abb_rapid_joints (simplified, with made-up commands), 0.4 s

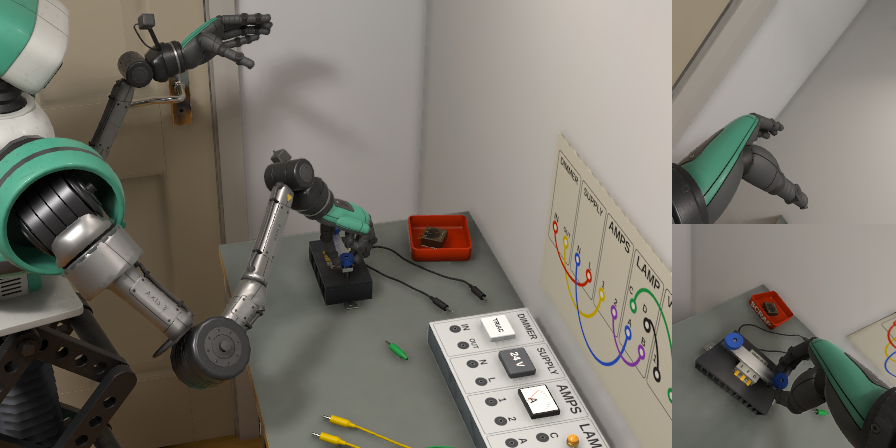R joints 34 38 -30 115 23 -91 46, 518 -206 86, 0 -1 -100, 98 -17 0, 22, tips 11 28 124, 24 63 125, 8 66 126, -10 43 56, -22 42 51. L joints 14 -10 -8 138 -2 -52 67, 522 112 362, 74 -67 -8, -66 -70 -27, 96, tips 15 12 123, 21 -106 124, 4 -106 125, -13 -107 122, -28 -104 102. Torso joints 283. Camera -300 -1540 1242, 42 70 -57, 86 -51 0
T_ROB_R: MoveAbsJ [34.2,37.9,-29.8,114.5,22.9,-91.2,45.5], v10, fine, tool0;
T_ROB_R: g_MoveTo 21.6;
T_ROB_R: Set_thumb [11.0,27.8,124.2];
T_ROB_R: Set_index [24.5,63.4,124.9];
T_ROB_R: Set_middle [8.2,65.5,126.1];
T_ROB_R: Set_ring [-9.9,43.0,55.8];
T_ROB_R: Set_little [-21.7,41.7,50.5];
T_ROB_L: MoveAbsJ [14.2,-10.0,-7.5,137.7,-1.9,-52.3,66.8], v10, fine, tool0;
T_ROB_L: g_MoveTo 96.0;
T_ROB_L: Set_thumb [15.0,12.0,123.1];
T_ROB_L: Set_index [21.1,-105.6,124.2];
T_ROB_L: Set_middle [4.0,-106.2,125.3];
T_ROB_L: Set_ring [-12.6,-106.9,121.5];
T_ROB_L: Set_little [-28.1,-104.4,102.2];
Set_torso [282.6];

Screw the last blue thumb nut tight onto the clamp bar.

T_ROB_R: MoveAbsJ [34.2,37.9,-29.8,114.5,22.9,-91.3,45.6], v10, fine, tool0;
T_ROB_R: g_MoveTo 60.6;
T_ROB_R: Set_thumb [14.1,7.9,124.3];
T_ROB_R: Set_index [23.5,86.7,125.0];
T_ROB_R: Set_middle [6.9,86.7,125.2];
T_ROB_R: Set_ring [-9.9,40.7,62.3];
T_ROB_R: Set_little [-20.9,38.4,56.3];
